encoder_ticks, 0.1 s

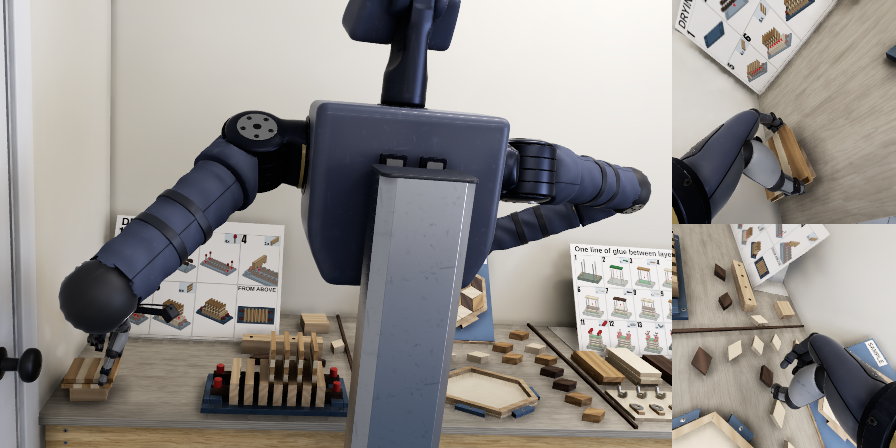R joints 78 66 -119 128 28 -33 50, 389 -186 991, 0 0 -100, 73 68 0, 15, tips 15 26 124, 15 68 126, 6 43 74, -10 40 66, -21 39 59. L joints -54 33 27 118 29 -39 1, 251 486 909, -5 22 -97, -100 -4 4, 86, tips 15 4 124, 23 -97 126, 6 -97 125, -10 -40 65, -21 -39 59. Torso joints 877. Base. Camera -907 236 1491, 96 -15 -22, -13 -99 9
2940,2795,692,3499,2371,1670,2613,15,15,26,124,15,68,126,6,43,74,-10,40,66,-21,39,59,1437,2427,2360,3391,2378,1599,2059,86,15,4,124,23,-97,126,6,-97,125,-10,-40,65,-21,-39,59,877,0,0,2048

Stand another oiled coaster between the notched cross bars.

2940,2794,692,3499,2372,1670,2613,15,15,26,124,15,68,125,6,43,74,-10,40,66,-21,39,59,1435,2435,2366,3395,2390,1593,2062,69,16,-18,126,23,-86,126,6,-87,125,-10,-40,63,-21,-39,57,877,0,0,2048
